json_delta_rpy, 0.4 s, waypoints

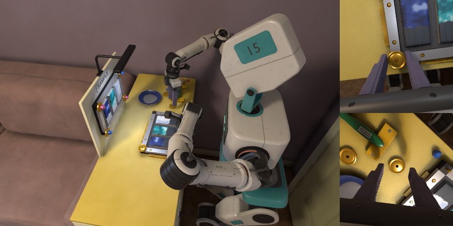R 425 -260 49, 1 0 -100, -53 85 0, 53. L 347 78 48, 24 1 -97, 4 -100 0, 38. Base. Camera 241 694 884, 15 -71 -69, -98 -20 0

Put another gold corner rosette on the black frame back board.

{"left": {"position": {"x": -0.1, "y": -0.1, "z": -8.3}, "grip": 0.44}}
